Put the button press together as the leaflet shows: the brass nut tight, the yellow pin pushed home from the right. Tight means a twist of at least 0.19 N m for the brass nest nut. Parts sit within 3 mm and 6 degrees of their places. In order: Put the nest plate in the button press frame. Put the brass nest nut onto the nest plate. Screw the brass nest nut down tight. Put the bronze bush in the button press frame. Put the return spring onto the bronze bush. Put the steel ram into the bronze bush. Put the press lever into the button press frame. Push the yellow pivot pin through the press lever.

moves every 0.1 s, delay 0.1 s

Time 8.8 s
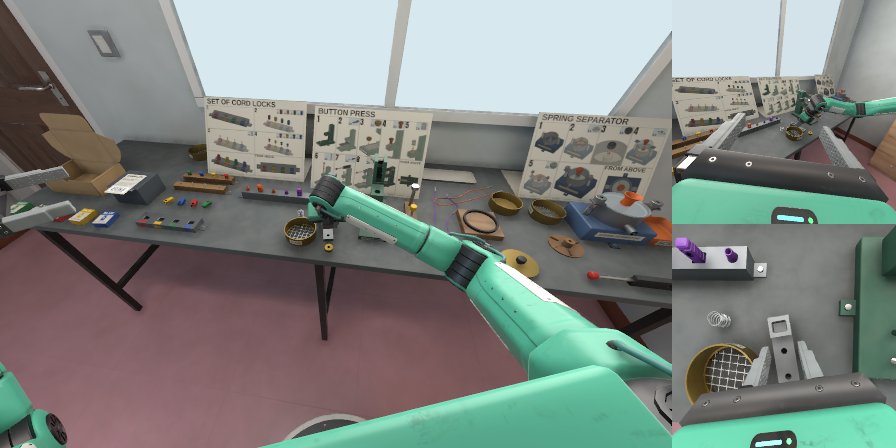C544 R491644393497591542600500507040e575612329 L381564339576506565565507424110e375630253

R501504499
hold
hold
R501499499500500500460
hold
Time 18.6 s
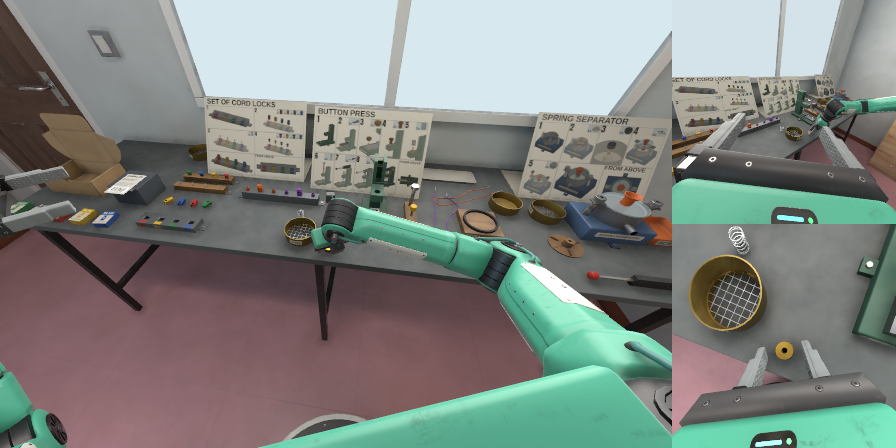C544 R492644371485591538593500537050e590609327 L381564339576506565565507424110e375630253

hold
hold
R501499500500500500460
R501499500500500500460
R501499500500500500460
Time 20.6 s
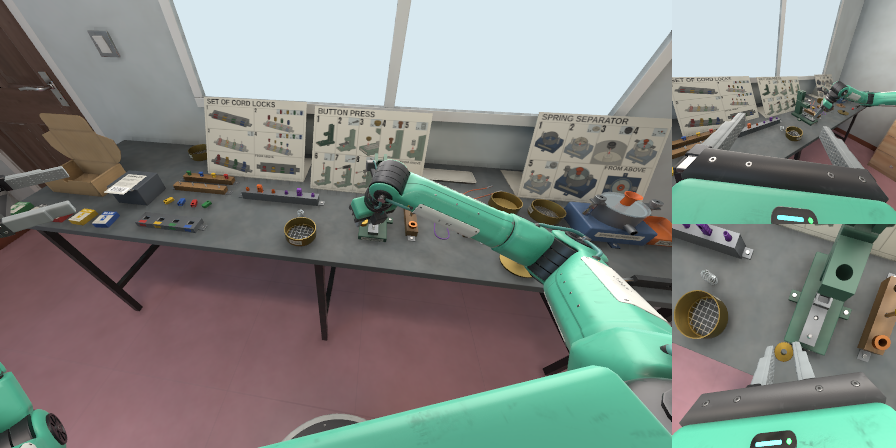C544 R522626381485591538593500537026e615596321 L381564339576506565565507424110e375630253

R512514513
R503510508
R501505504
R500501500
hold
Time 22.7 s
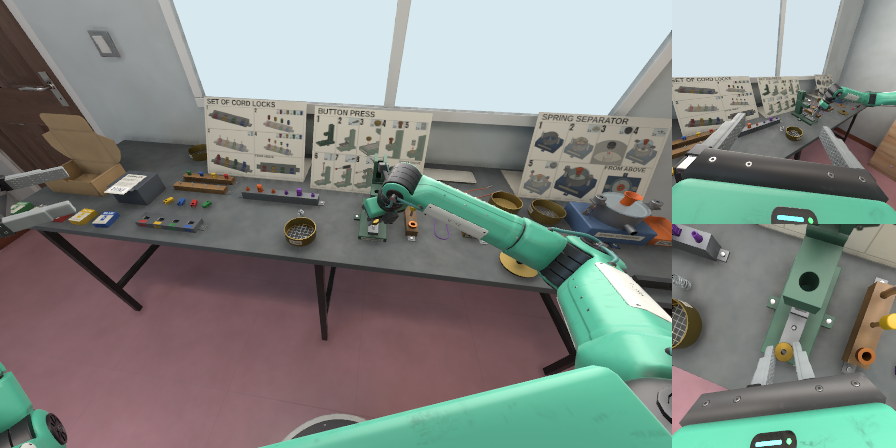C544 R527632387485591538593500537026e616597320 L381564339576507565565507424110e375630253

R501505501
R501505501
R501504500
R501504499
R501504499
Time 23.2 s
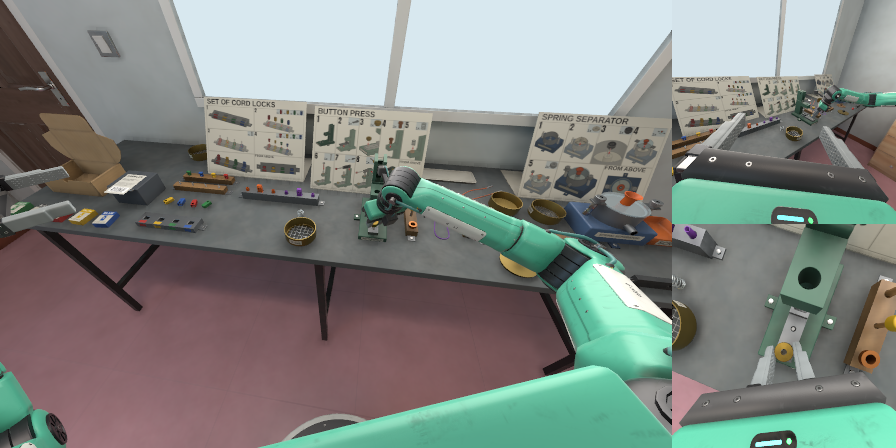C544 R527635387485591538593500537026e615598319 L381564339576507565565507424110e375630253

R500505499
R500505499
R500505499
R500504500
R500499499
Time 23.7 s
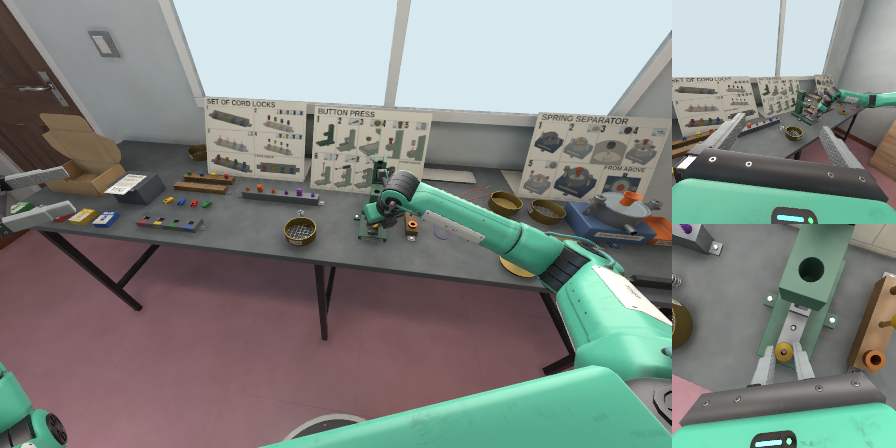C544 R527637388485591538593500537026e615599319 L381564339576506565565507424110e375631254

hold
hold
hold
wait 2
R500499500500500500512
hold
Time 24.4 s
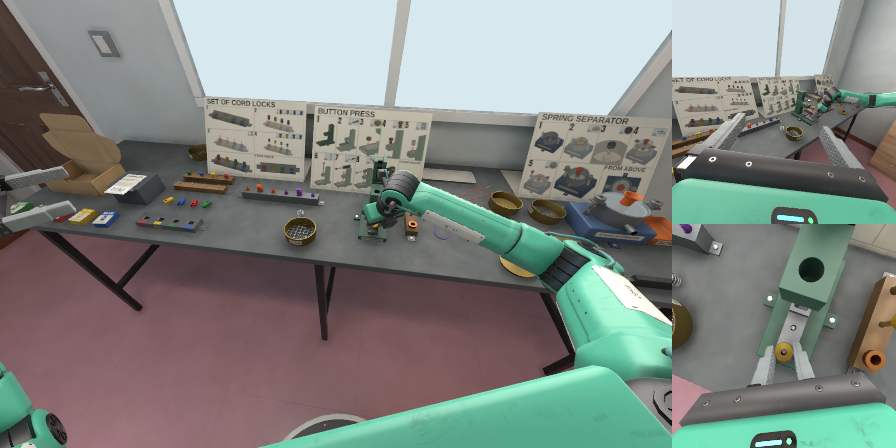C544 R527637387485591538593500537026e615599319 L381564339576507565565507424110e375630253

hold
hold
R501499499499500500500
R501500499496500499500
R500500499492500497500
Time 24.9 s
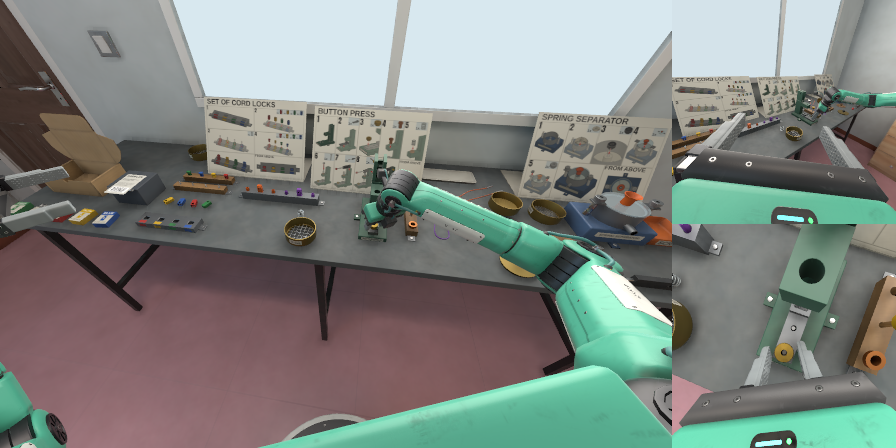C544 R527637387485592537593500537038e615599319 L381564339576506565565507424110e375630253

R500500499488500495500
R500499499486500494500
R501500498485500494500
R501500498485500494500
R501499498486500495500
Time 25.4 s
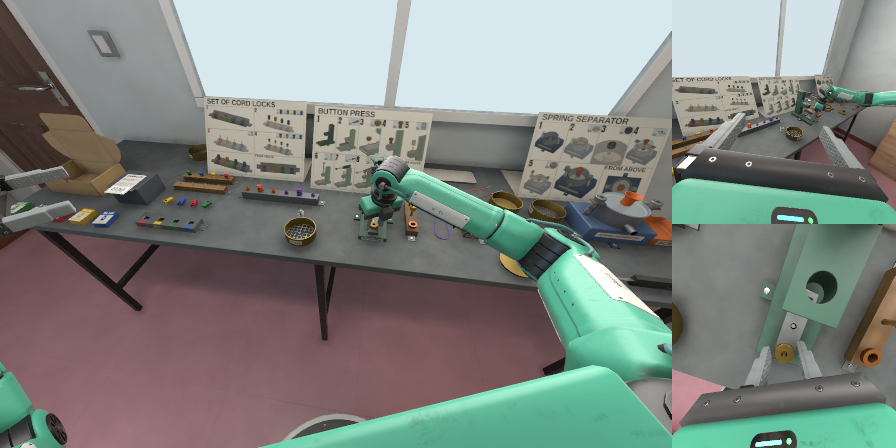C544 R527638387494599515593500537038e608597325 L381564339576507565565507424110e375630253

R501499498488500496500
R501499499492500497500
R500499499495494498500
R501499499498482499500
R501499499500469500500
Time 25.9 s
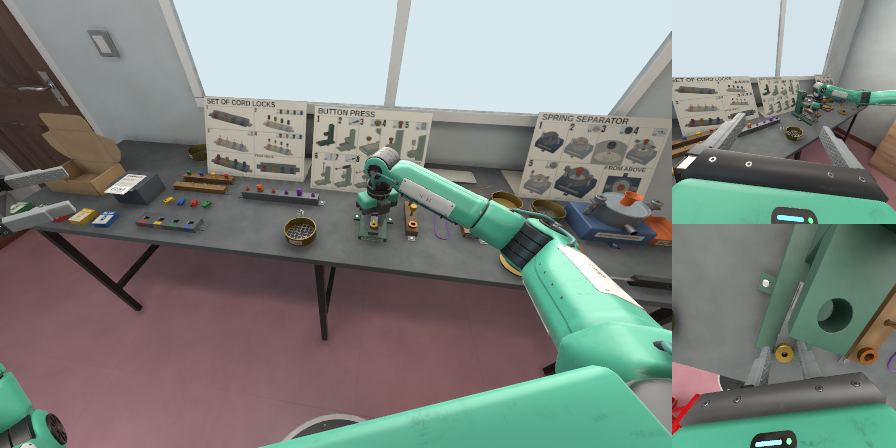C544 R527638387500600498588500548038e601594330 L381564339576506565565507424110e375630253

R501499499500457501500
R501499499500450501500
R501499500500448500500
R500499500500447501500
R500499499500447501500
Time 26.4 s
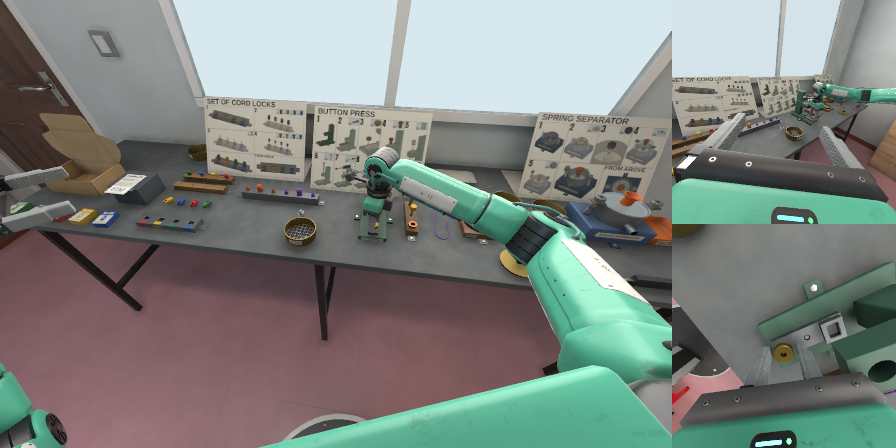C544 R527638387501600499521501598038e602590331 L381564339576506565565507424110e375630253

R501499499500448501500
R501499499500448501500
R501499499500447501500
R501499499500447501500
R500499499500447501500
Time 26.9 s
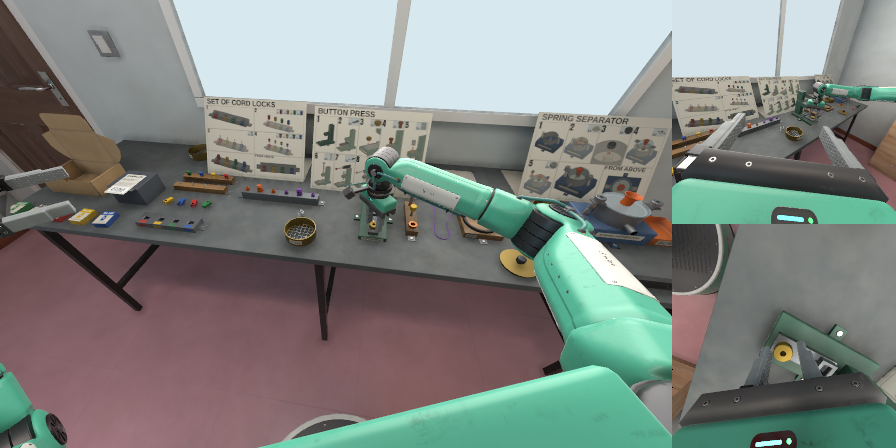C544 R527638387500600499440501580038e603587332 L381564339576506565565507424110e375630253

R501499500500448501500
R501499500500448500500
R501499499500447500500
R500499499500447501500
R500499499500447501500
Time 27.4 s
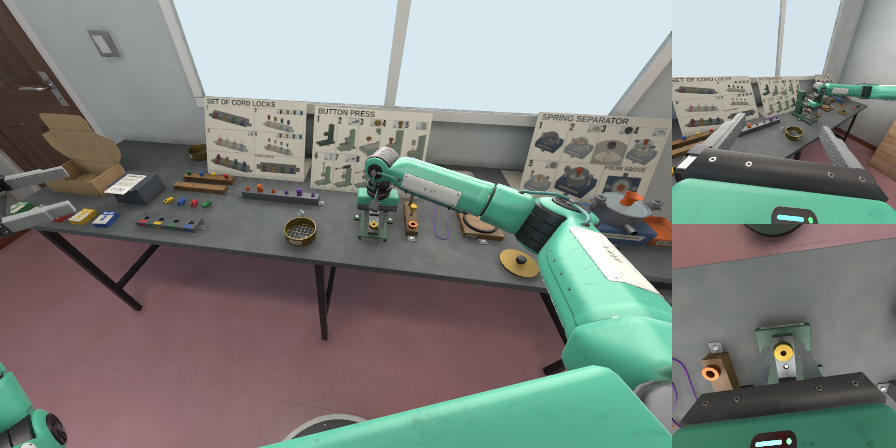C544 R527638387501600499400501497038e604583333 L381564339576506565565507424110e375630253

R501500499500451500500
R501499499500459500500
R501499499500477501485
R500499499500505500500
R501499499500530500500
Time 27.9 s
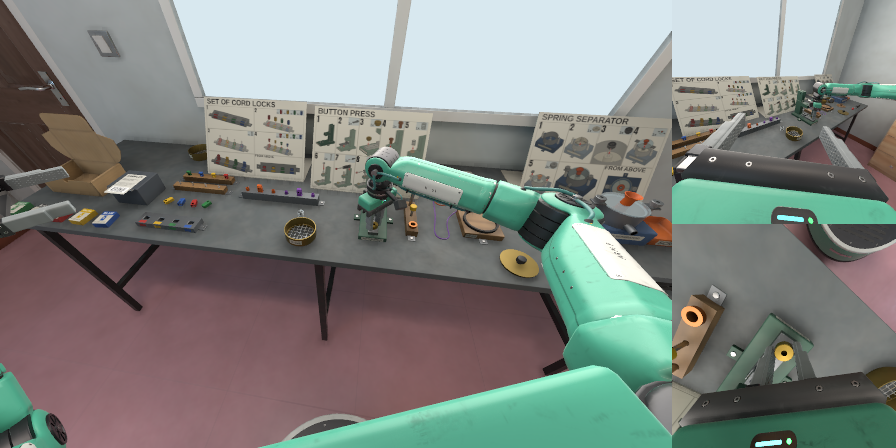C544 R527638387500600499419500441027e604581333 L381564339576506565565507424110e375630253

R501499500500546500500
R501499499500553499495
R500499499500556499500
R500499499501556499500
R500499499501556499500
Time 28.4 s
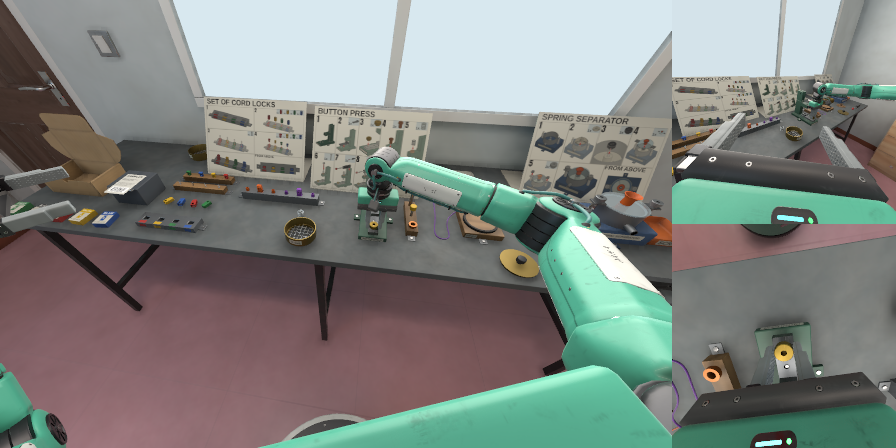C544 R527638387501600499402501519027e604583333 L381564339576507565565507424110e375630253

R500499499500556500500
R500499499500556500500
R500499499500557500500e495511499
R500499500500557499500
R499499500500557500500
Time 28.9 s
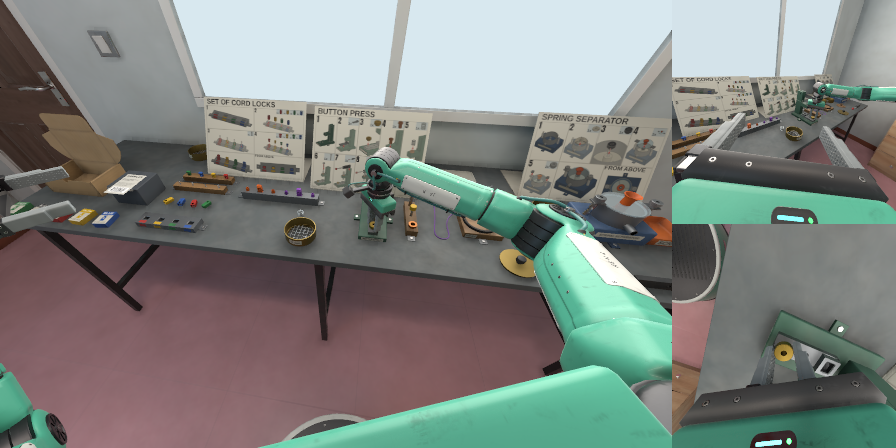C544 R527638387500600499464501593027e603587332 L381564339576507565565507424110e375631253

R499499500501556500500
R499499500501556500500
R499499500501556499500
R499499500501556499500
R499499501501556500500
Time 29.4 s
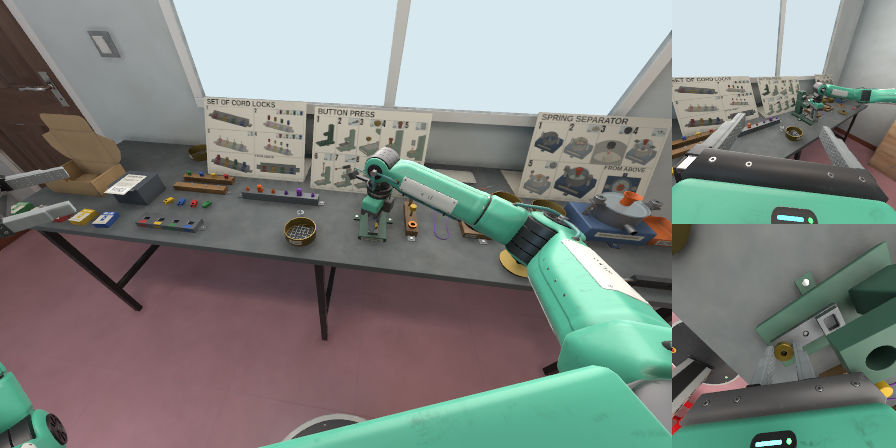C544 R527638387501600499568500573027e601592331 L381564339576507565565507424110e375631253

R500499500501556500500
R500499500500557500500e493513498
R500499499500557500500
R500499499500557499500
R500499499500556499500
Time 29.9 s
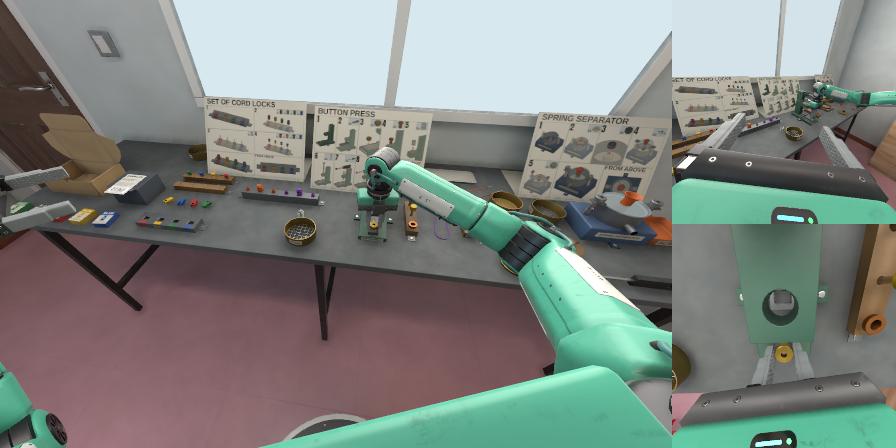C544 R527638387500600499598499480026e599598329 L381564339576507565565507424110e375630253

R499499499500556499500
R499499499501556500500e498502500
R499499499501556500500
R499499499500556500500e498500501
R499499499500557500500e497499502
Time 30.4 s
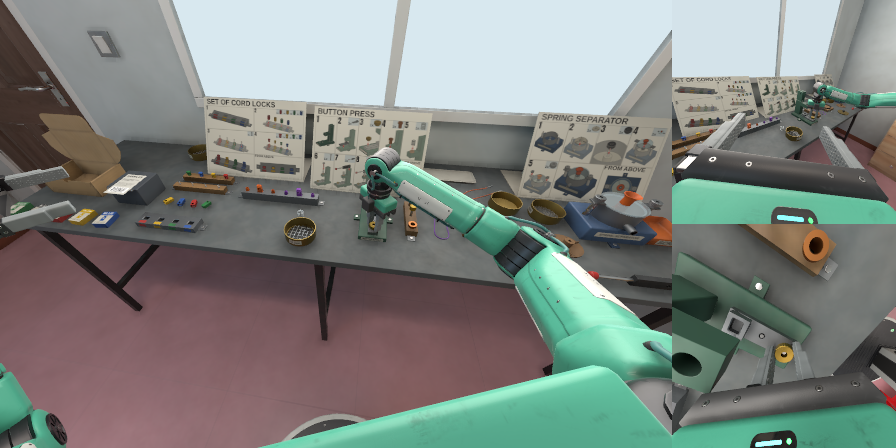C544 R528638387500600499536499407026e598600329 L381564339576507565565507424110e375630253

R499499500500552500500
R499499500500544500500
R498499500500531500500
R498499500500515500500
hold
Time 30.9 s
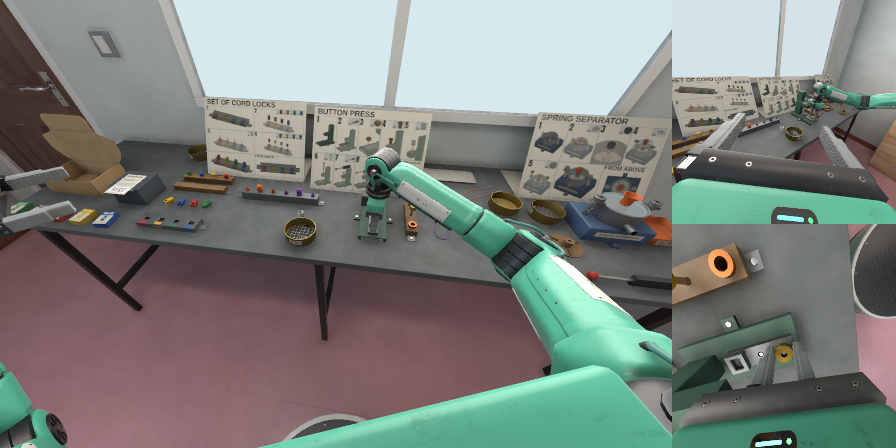C544 R528638387501600498470499404026e597602328 L381564339576507565565507424110e375631253

hold
R500499499500500500500
hold
hold
hold
R501499499500500500500
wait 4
R499499500501486501512
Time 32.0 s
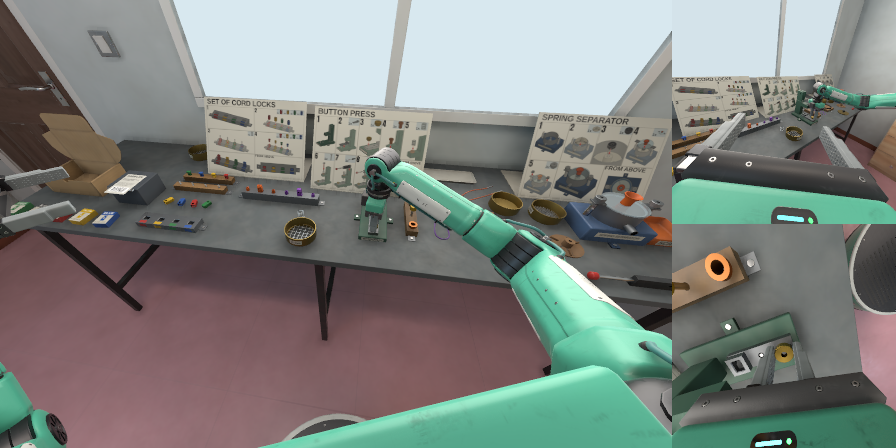C544 R528638386501600498469499405026e598602328 L381564339576506565565507424110e375631253

R499499500501471501500
R499499500500457501500
R500499500499449501500
R501498500500444501500
R501499499500444501500
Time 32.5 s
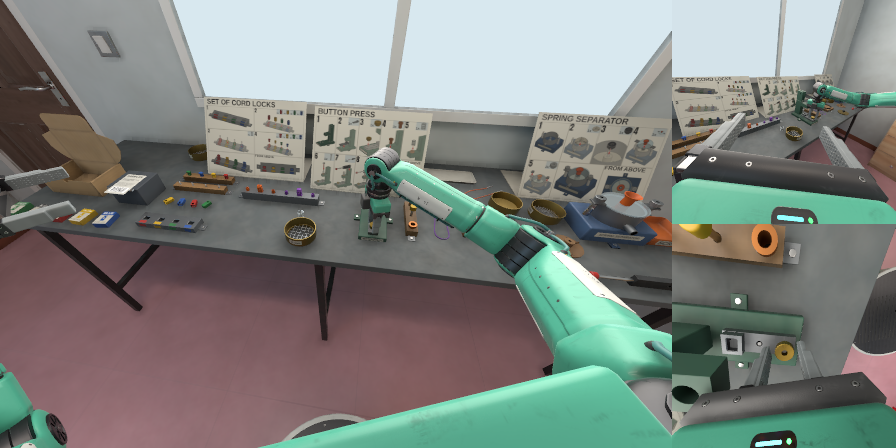C544 R527638387500600498534498406038e600597329 L381564339576506565565507424110e375631253

R501499499500444501500
R501499499500444500500
R501498500500444501500
R500499499500444501500
R501499499500443501500
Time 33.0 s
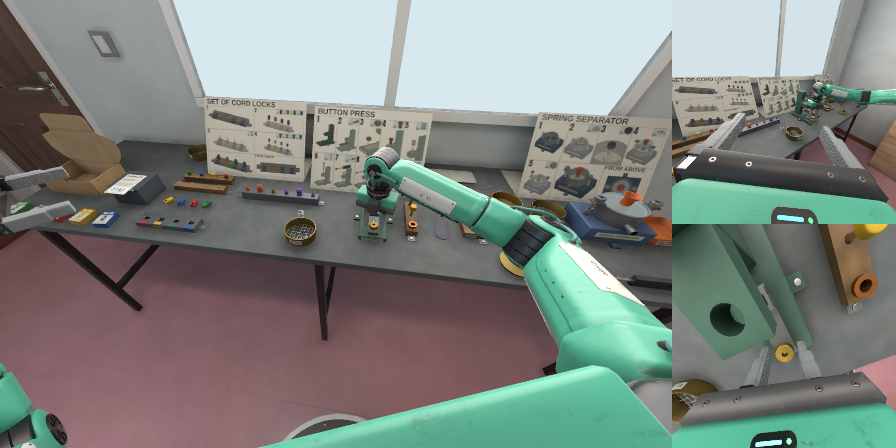C544 R527638387500600498598499479038e602592331 L381564339576506565565507424110e375631253

R501499499500444501500
R501499499500444501500
R500499499500444501500
R500499499500444501500
R500499499500444501500
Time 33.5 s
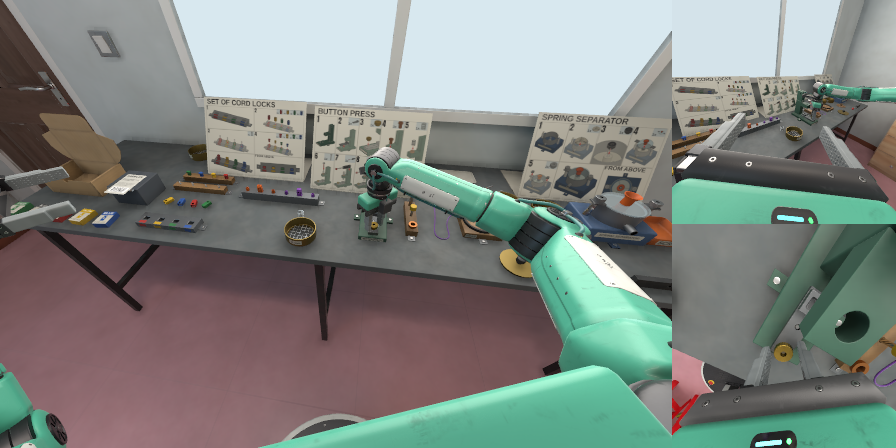C544 R527638387500600499576500565038e603588332 L381564339576506565565507424110e375631253

R501499499500443501500
R501499499500443501500
R501499500500444501500
R501499500500444501500
R501499499500444500500
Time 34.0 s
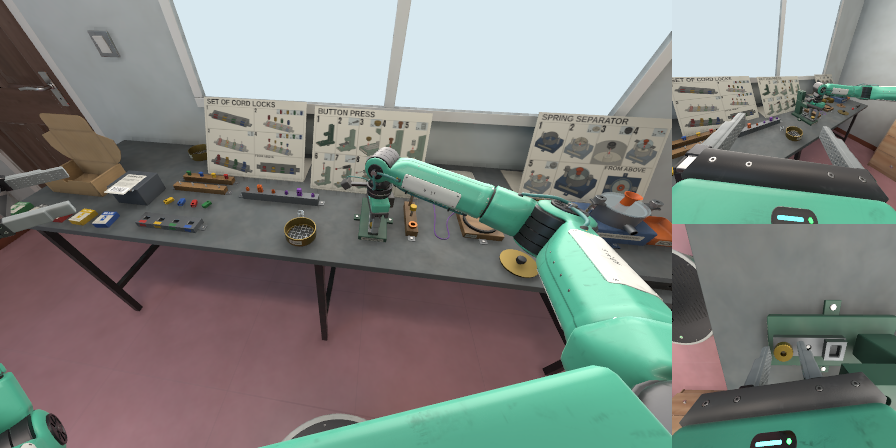C544 R527638387500600499476501597038e604584332 L381564339576506565565507424110e375631253

R500499499500444501500
R500499499500444501500
R501499499500443501500
R501499499500443501500
R500499499500444501500
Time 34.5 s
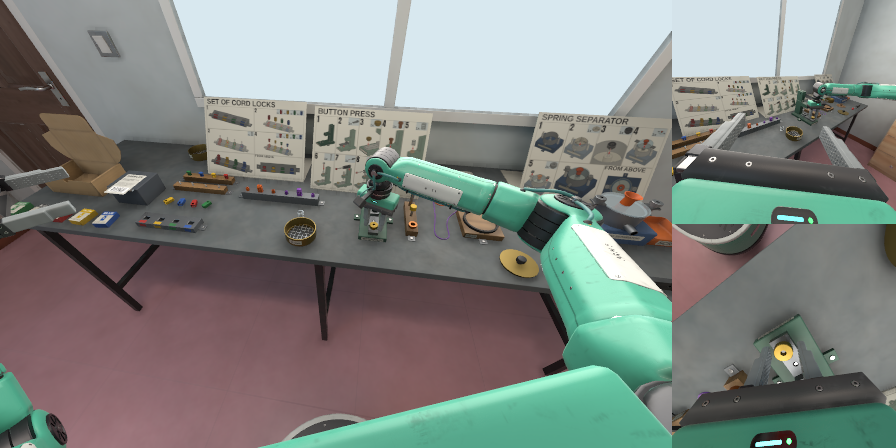C544 R527638387500600499405501530038e604581333 L381564339576506565565507424110e375631253

R500499499500444500500
R500499499500445500500
R501499499500452501500
R501499500500465501485
R501499499500493500500
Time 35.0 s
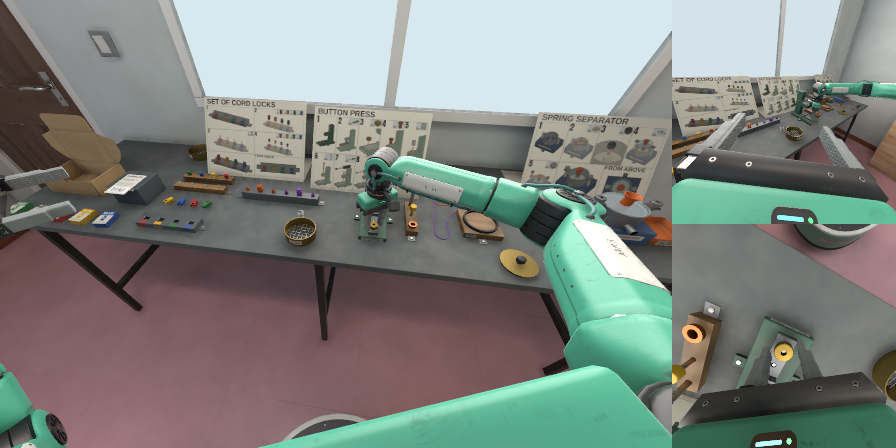C544 R527638387500600499419499442035e605579333 L381564339576506565565507424110e375631253

R501499499501520499500
R501499499501540499500
R501499499500551500496
R501499499500556500500
R501499499500556500500
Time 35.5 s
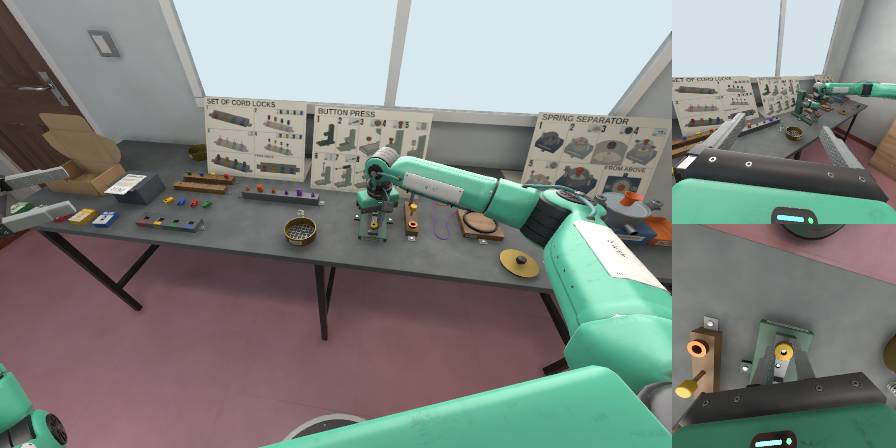C544 R527638387500600499400500490026e604580333 L381564339576507565565507424110e375631253

R500499499500556499500
R500499499500557499500
R500499499500557500500
R500499499500556500500
R500499499500556500500
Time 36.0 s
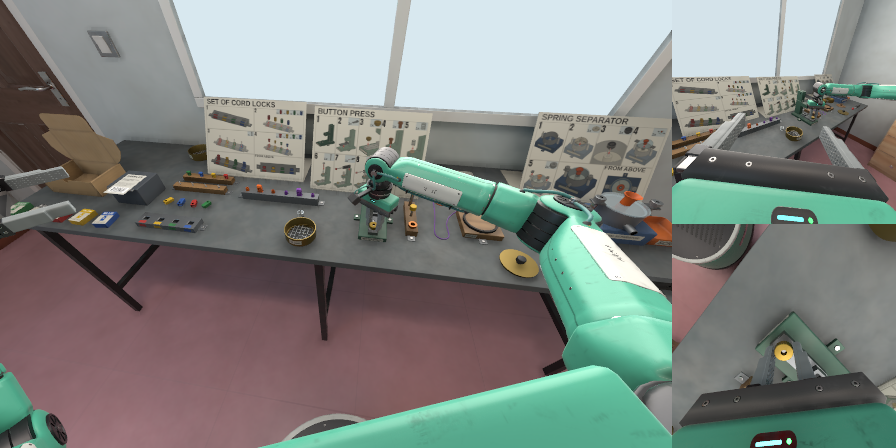C544 R527638387500600499440501580026e604583333 L381564339576507565565507424110e375631253

R500499500500556499500
R500499500500556499500
R500499500501557499500
R500499500501556500500
R500499500501556500500
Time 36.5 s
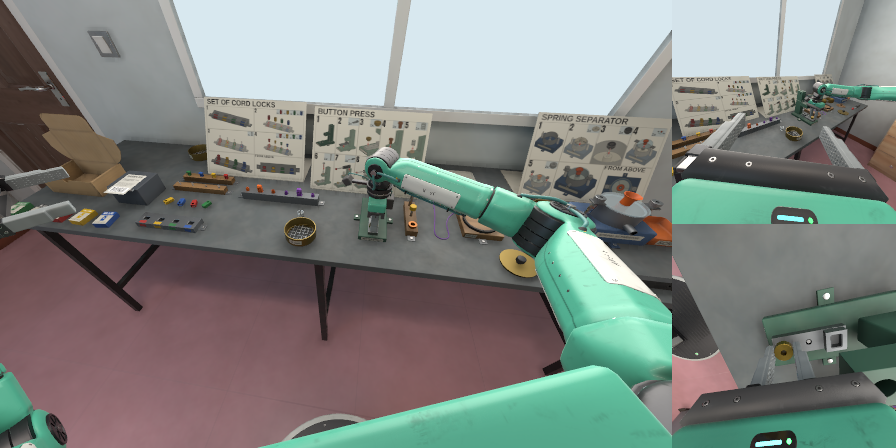C544 R527638387501600499536501593026e603587332 L381564339576507565565507424110e375631253

R500499500501556500500
R500499500501557499500
R500499501500557499500
R500499501500556500500
R500499500501556500500
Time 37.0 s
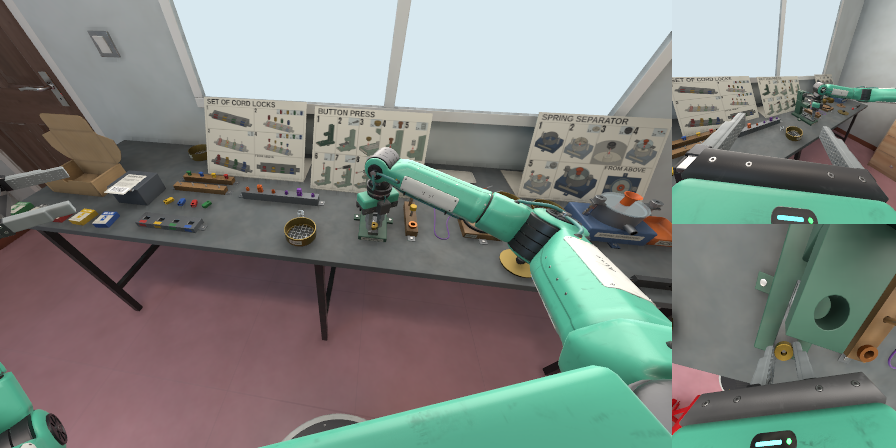C544 R527638387501600498598500519026e602591331 L381564339576506565565507424110e375631253

R500499500501557499500
R500499500501556499500
R500499500500556499500
R500499500500556499500
R500499500501557500500
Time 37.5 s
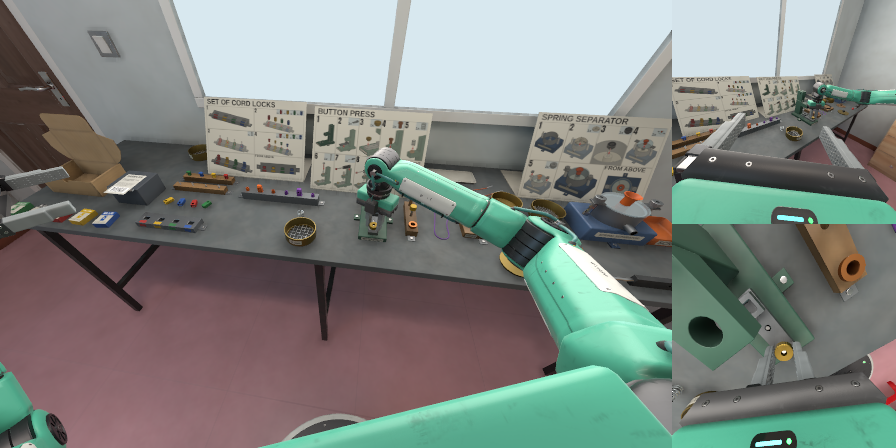C544 R527638387501600499575499434026e601594330 L381564339576507565565507424110e375631253

R500499500501557499500
R500499500500555500500
R500499500500547500500e492512498
R500499500500537500500
R500499500500521500500
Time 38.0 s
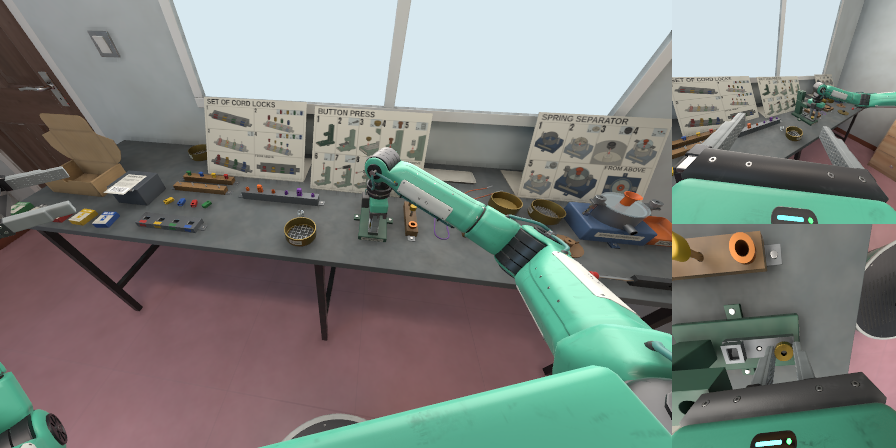C544 R527638387500600499482499402026e598601329 L381564339576507565565507424110e375631253

R500499500501508500500
hold
hold
R500499500500486500512
R500499500500471500500
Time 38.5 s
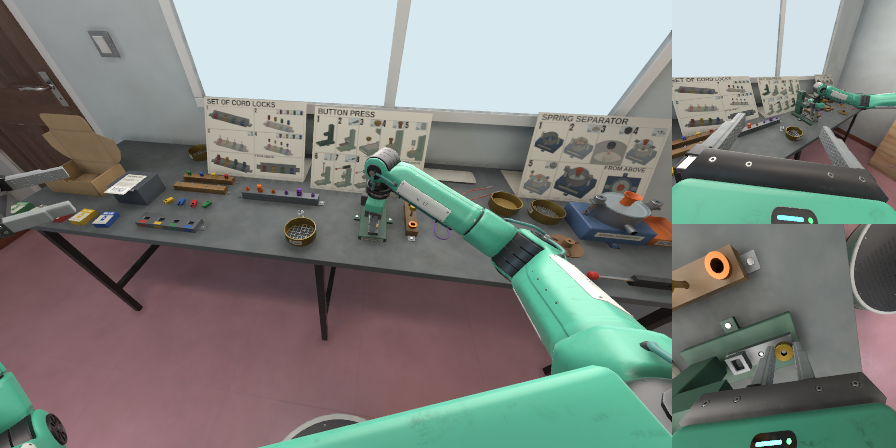C544 R527638387501600499470499405026e598601328 L381564339576506565565507424110e375631253

R500499500500457501500
R501499499500449501500
R501499499500445501500
R501499499500444501500
R501499499500444501500
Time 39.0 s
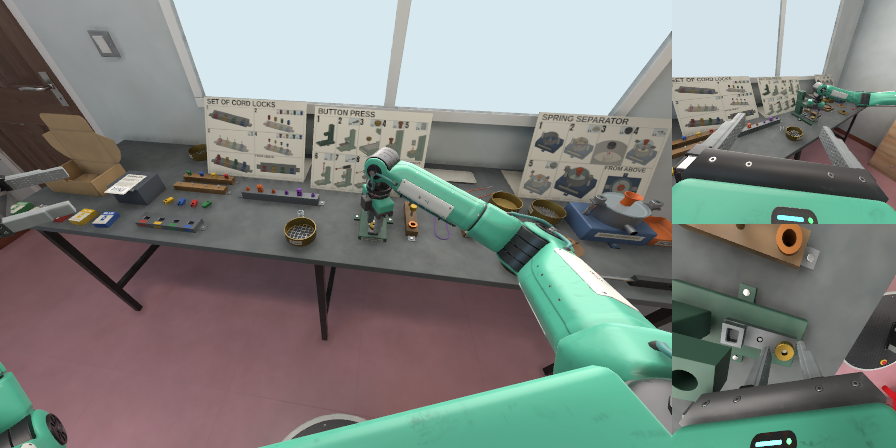C544 R527638387500600499552499415038e600596330 L381564339576506565565507424110e375631253

R501499499500443501500
R501499499500443501500
R501499499500444500500
R501499500500444501500
R500499499500444501500
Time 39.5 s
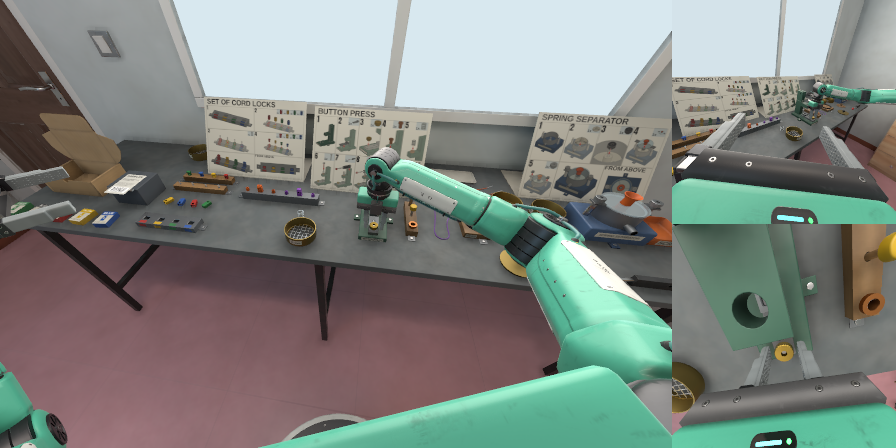C544 R527638387501600499600499500038e602591331 L381564339576506565565507424110e375631253

R501499499500444501500
R500499499500444501500
R500499499500444501500
R501498500500444501500
R501499499500443501500
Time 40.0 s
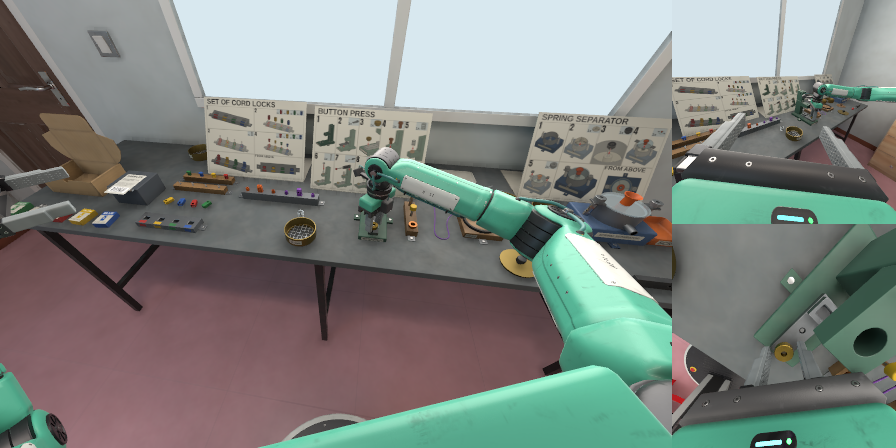C544 R527638387500600499554501584038e603586332 L381564339576506565565507424110e375631253

R501499499500443501500
R501499499500444501500
R501499500500444501500
R500500499500444500500
R500499499500444501500
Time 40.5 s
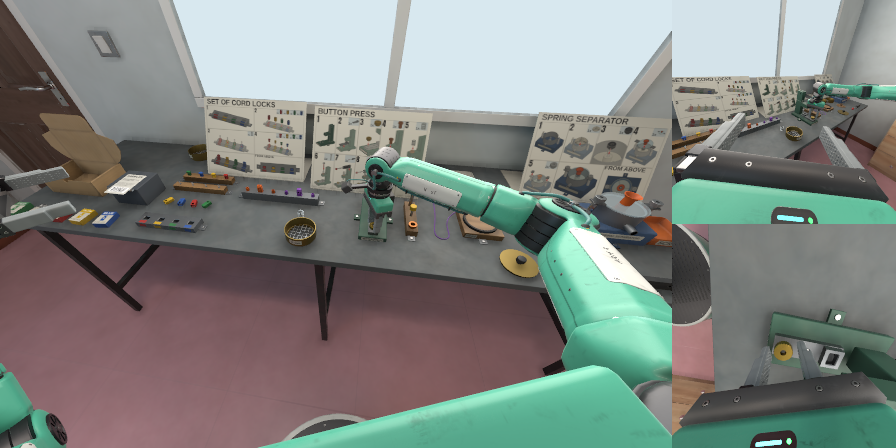C544 R527638387500600499466501594038e604584333 L381564339576506565565507424110e375631253

R500499499500444501500
R501499499500444501500
R501499499500444501500
R501499499500444501500
R500499500500443500500
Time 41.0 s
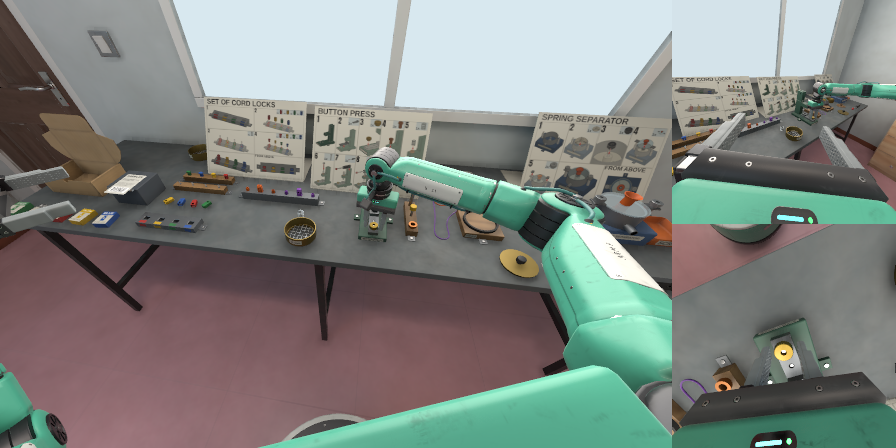C544 R527638387500600499401500511038e604580333 L381564339576506565565507424110e375631253

R500499499500445500500
R500499499500453501500
R501499499500466501485
R501499499500492500500
R501499499500519500500
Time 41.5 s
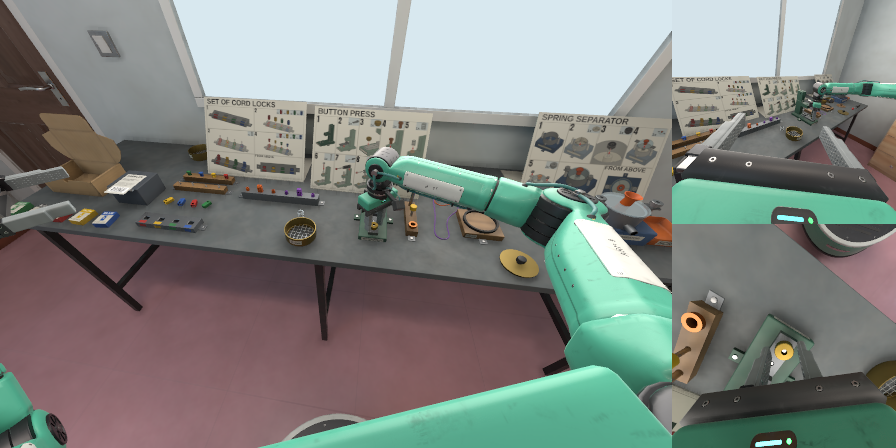C544 R527638387500600499423499437027e604578334 L381564339576506565565507424110e375631253

R501499499501540500500
R501499499501551499500
R501499499500556499496
R501499499500557499500
R500499499500557500500
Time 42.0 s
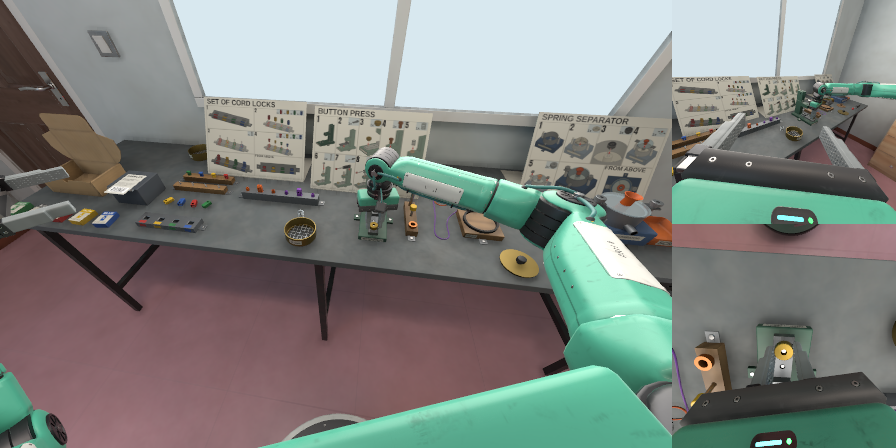C544 R527638387501600499401501511027e604581333 L381564339576507565565507424110e375631253

R500499499500556500500
R500499499500556500500
R500499499500556500500
R500499499500557499500
R500499500500557499500
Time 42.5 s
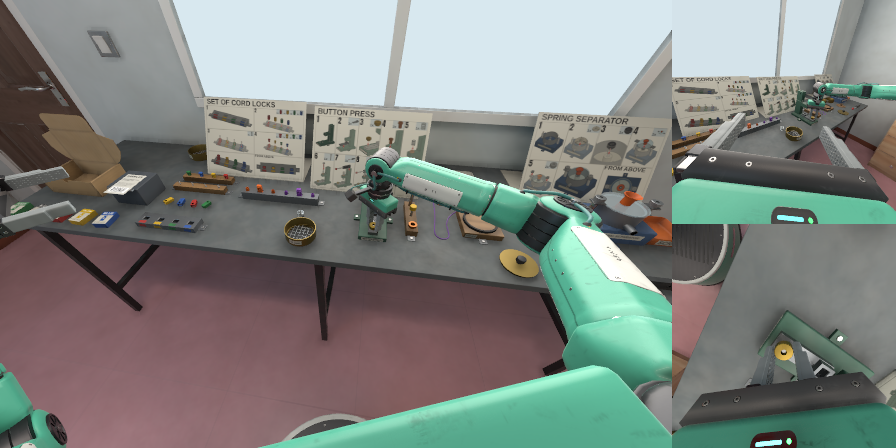C544 R527638387500600499447501585026e604583332 L381564339576507565565507424110e375631253

R500499500500557500500
R500499500501556500500
R500499500501556500500
R500499500501556499500
R500499500500556500500
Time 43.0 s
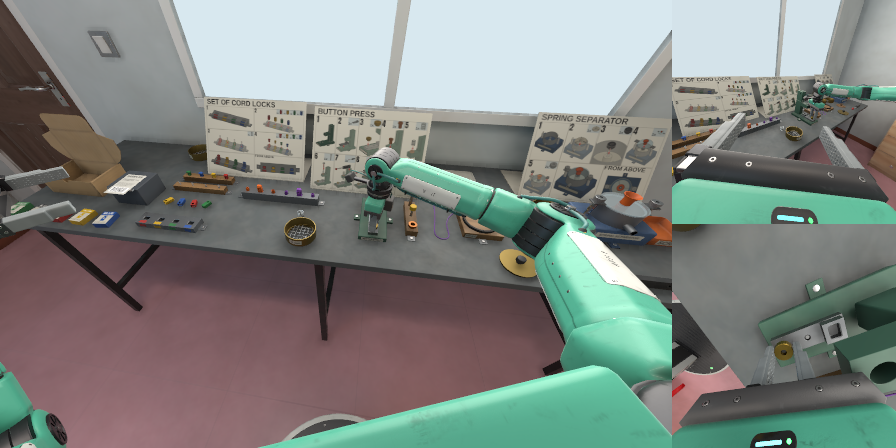C544 R527638387500600499554501584027e603587332 L381564339576507565565507424110e375630253

R500499501500556500500
R500499501501557499500
R500499501501557499500
R500499500501556500500
R500499500501556500500
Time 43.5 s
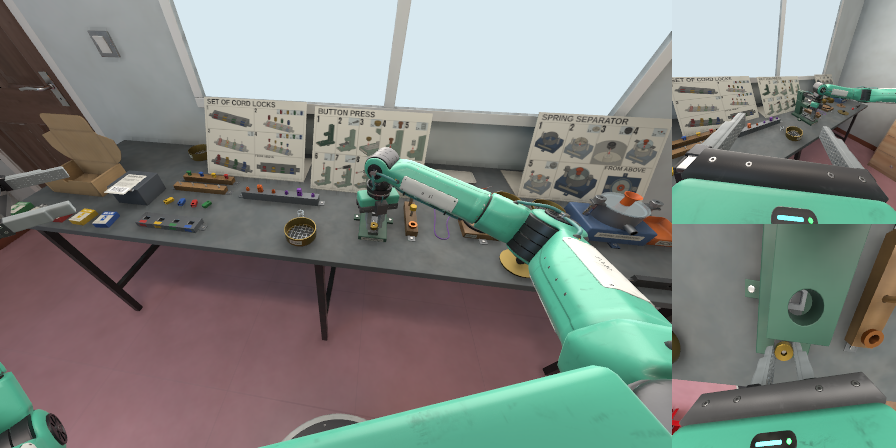C544 R527638387501600499600499509026e602590331 L381564339576506565565507424110e375631253

R500499500501556499500
R500499500500556499500
R500499500500556500500
R500499500501557500500
R500499500501557499500
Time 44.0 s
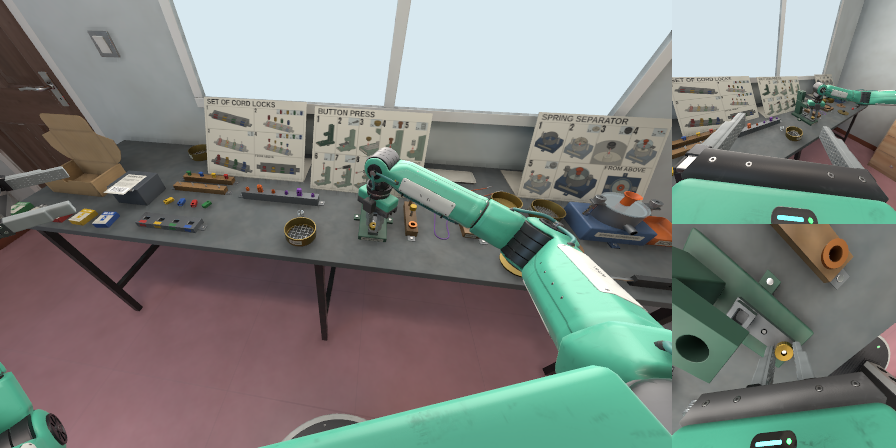C544 R527638387500600499552499415026e600596330 L381564339576506565565507424110e375630253

R500499500500555499500
R500499500500547500500
R500499500501537500500
R500499500501521500500
hold
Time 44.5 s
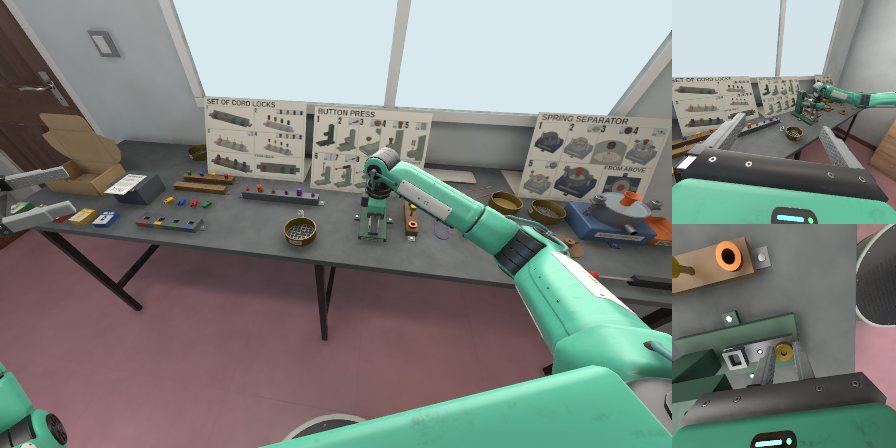C544 R527638387501600499473499404026e598600329 L381564339576507565565507424110e375630253

hold
hold
R500499500500487501512
R500499500500472501500
R500499500500457501500
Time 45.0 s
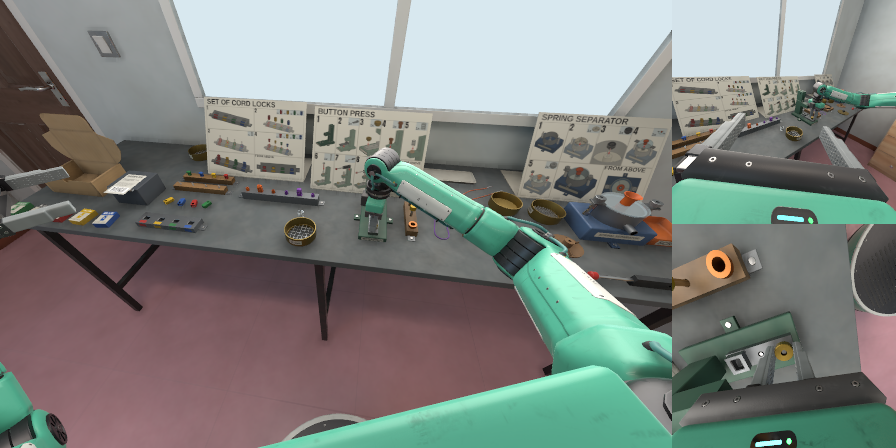C544 R527638387500600498481499402026e599599329 L381564339576506565565507424110e375631253

R500499500500448501500
R501499500500444501500
R501498499501443501500
R501499499500443501500
R500499499500444500500
